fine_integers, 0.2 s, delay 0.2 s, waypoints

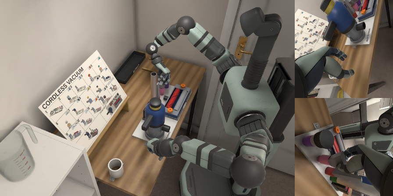R 391 -318 110, 18 39 -90, -91 41 -1, 15, tips 12 25 104, 20 53 105, 5 53 105, -8 36 47. L 446 181 142, -1 1 -100, -51 86 1, 42, tips 12 -12 104, 19 -66 105, 5 -66 105, -9 -34 56. Base. Camera 489 776 1092, -1 -70 -71, -100 1 0
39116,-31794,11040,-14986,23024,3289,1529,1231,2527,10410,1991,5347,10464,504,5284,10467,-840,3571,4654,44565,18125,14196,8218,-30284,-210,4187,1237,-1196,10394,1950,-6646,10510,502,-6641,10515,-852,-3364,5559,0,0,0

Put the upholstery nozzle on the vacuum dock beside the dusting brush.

39048,-31875,9834,-14978,23062,3282,86,1488,4518,9705,1885,4431,10255,527,4432,10172,-836,3480,4728,44604,18120,14194,8103,-30315,-188,4164,1236,-1206,10395,1949,-6722,10508,496,-6578,10510,-855,-3359,5495,17,8,-1
